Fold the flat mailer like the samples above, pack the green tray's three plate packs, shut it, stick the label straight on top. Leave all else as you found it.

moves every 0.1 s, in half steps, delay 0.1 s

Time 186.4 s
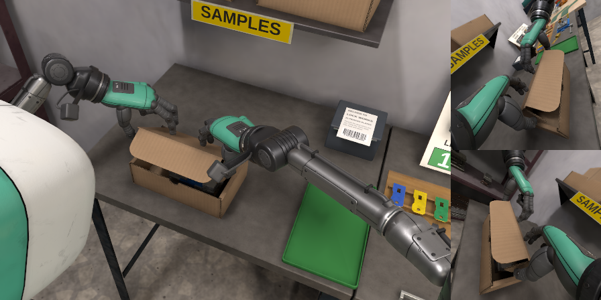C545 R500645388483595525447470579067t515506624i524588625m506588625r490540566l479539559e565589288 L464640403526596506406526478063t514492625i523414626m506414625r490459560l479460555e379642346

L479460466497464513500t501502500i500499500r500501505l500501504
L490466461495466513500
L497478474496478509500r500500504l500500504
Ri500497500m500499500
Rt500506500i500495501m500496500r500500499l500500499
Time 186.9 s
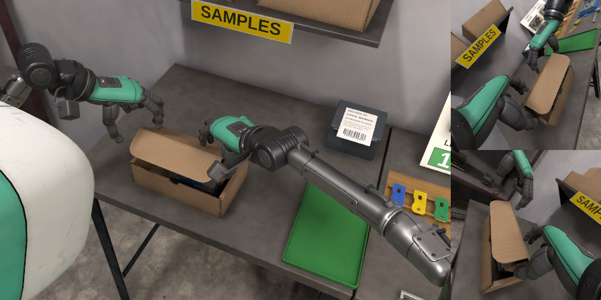C545 R500645388483595525447470580066t515507625i524588625m506588625r490540566l479539559e565589288 L460632396516598508413518454065t515494625i523413626m506414625r490460565l478461559e375640346

Rr500500497l500500498
R500500500i500495500 L500498498500500500500
Rr500500497l501501498 L501496496500496500500
Ri500495500m500499500r500501498l501501498 L509496492498492502500
Rt500505500i500494500m500498500r500501498l501501498 L538498484496482509500
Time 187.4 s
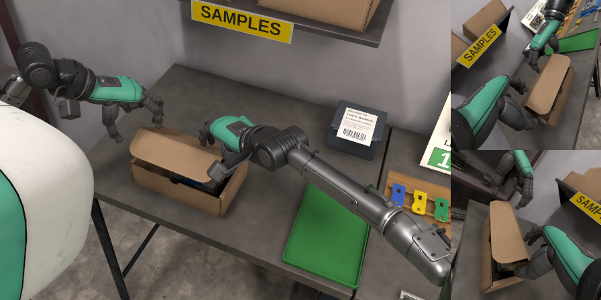C545 R500645388483595525447470580062t515509625i523587625m506584625r490540563l479539557e565589288 L460632396515598508413517453065t515494625i523413626m506414625r490460566l478461560e375640347

Rt500503499i500495500m500499500r500501497l500500498 L562502481492472512500
Rt500502500l500500498 L571512486492472512500
Rt500500499i501496500m500501500 L560524496494478509500
Rt500499500i500497500r500500501l500500501 L538534509
Rt500499500m500502500 L518538519500496502500
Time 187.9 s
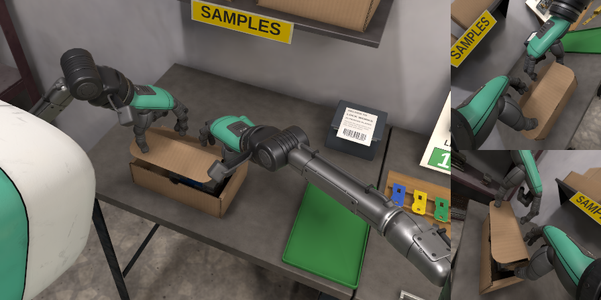C545 R500645388483595525447470580061t515509624i524587625m506583625r490541560l479540554e565589288 L473635393505600504424507436066t515494625i523413626m506414625r490460566l478461560e387639352

Rr500500502l500500502 L509542523500500502500
Ri500498500r500500502 L508536521498500502500t500497500
Rr500500502l501500502 L507522513
hold
Rt501501500r500500502 Lt499495500m500499500
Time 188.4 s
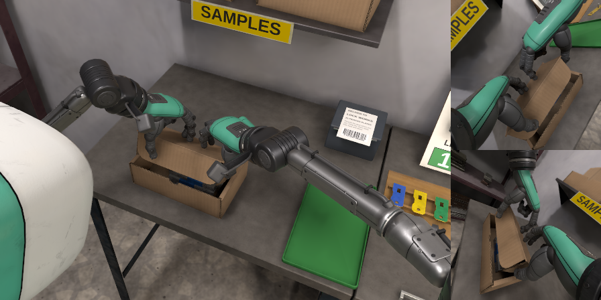C545 R500645388483595525447470580063t514506624i523585625m506584625r490541563l479540557e565589288 L476642397504600503424505435069t515497624i523413626m506414625r490460566l478461560e390640351

hold
Rl500499501 Lt499496500i501498499m500497500
R512488498500504500500t501501500i500503500m500503500r500500502l500500502 L498510498505500495500t499496500i501497499
R527474491502508502500l500500502 L497522496510500490500
R529472490l500500501 L495524497508500490500
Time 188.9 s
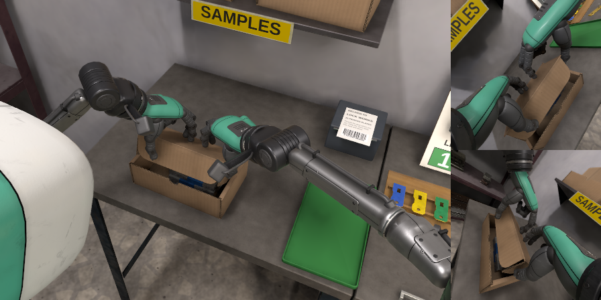C545 R500644388484595525448470580064t515506624i523585625m506585625r490541565l479539558e565589287 L476643397505600504424506435071t515497624i524411625m506411625r490460566l478461560e389640351

R517486494r500499501 L497514496t499495500
Li500501501
Lt499496501i500502501
Li500503501
R500500500
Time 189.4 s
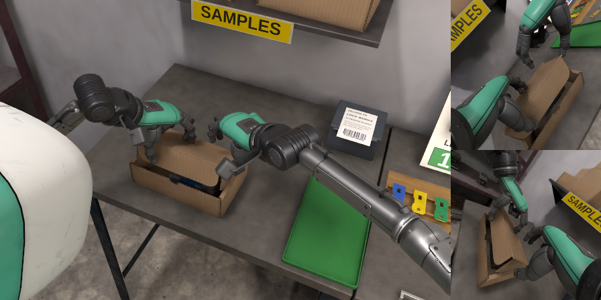C545 R504641387484595526450469581066t515507624i523587625m506587625r490540566l479539559e567588284 L475645397509599508425512435071t515496624i524408625m506411625r490460566l478461560e386643348

L500500500500500500500
Li500503500
Li500504500
Lt499495500
Li500504501
R508494498500502500500 L500506498498500502500t500496500m500502500l501500499
R523480493500506500500 L496518493495502505500t500493500i500505500m500504500r500500498l501500498
R529474492500508500500 L496526489490502512500t500494500r500500497
